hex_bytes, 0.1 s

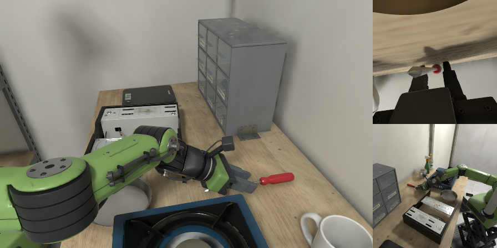R 142 456 443, 83 54 16, -19 0 98, 30. Camera 1335, -1 54 84, 100 2 0

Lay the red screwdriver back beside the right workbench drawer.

74D7FE789800800800AF9
